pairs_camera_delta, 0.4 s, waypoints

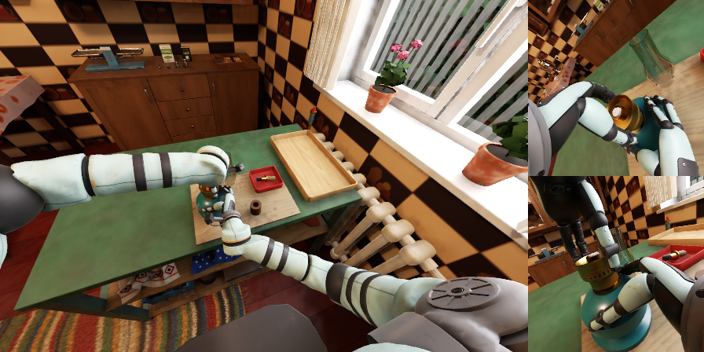R -178 76 617, -82 -9 56, 45 -71 54, 81, tips 14 -13 102, 18 89 104, 3 93 104. L -181 36 576, -4 67 74, 66 57 -49, 66, tips 13 0 105, 18 -78 105, 4 -79 106. Base. Camera 1327, 5 -67 -74

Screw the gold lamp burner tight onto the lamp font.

R: position x=+0 y=+4 z=+5 rotation rx=-0.2 ry=+0.3 rz=-0.4 grip=-4 thumb thumb_x=-15 thumb_y=+23 thumb_z=+2 index index_x=+0 index_y=-1 index_z=+0 middle middle_x=-2 middle_y=-25 middle_z=+1 | L: position x=+1 y=-1 z=-1 rotation rx=+1.1 ry=-15.8 rz=-16.0 grip=-15 thumb thumb_x=+0 thumb_y=-7 thumb_z=+0 index index_x=+0 index_y=+9 index_z=+0 middle middle_x=+0 middle_y=+8 middle_z=+0 | base forward=+0 left=+0 turn_left=+0.0
